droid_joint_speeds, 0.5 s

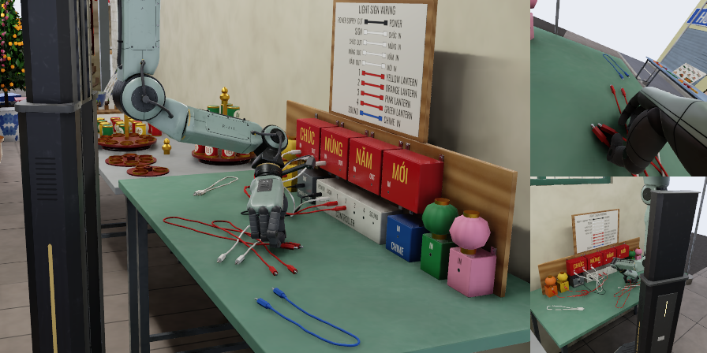R joints -23 -9 84 -38 -96 133, 369 -35 6, 13 -13 -98, -24 -97 9, 10, tips 22 36 129, 24 77 130, 8 53 89, -13 48 80. Torso joints 834. Base. Camera 313 -1598 546, 1 97 -23, 100 -1 2

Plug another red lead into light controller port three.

[0.04, 0.08, -0.12, -0.01, 0.05, -0.01, 0.92, 0.000, 0.002, 0.000, 0.000, 0.000, 0.000, 0.000, 0.000, 0.000, 0.000, 0.000, 0.000, 0.000, 0.000, 0.000, 0.000]
